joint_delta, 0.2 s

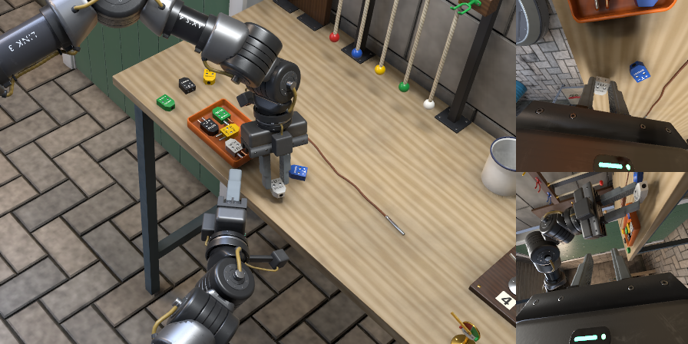R joints 70 -11 -78 56 -13 22 -27, 570 316 118, 1 100 0, 0 0 -100, 34. L joints -64 143 38 70 -46 39 66, 644 408 38, 12 -25 -96, 90 43 0, 24. Torso joints 574. Camera 580 -579 1163, 2 66 -75, 100 5 7

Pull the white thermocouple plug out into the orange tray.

R500500500499500501500500 L479498504497514487506515
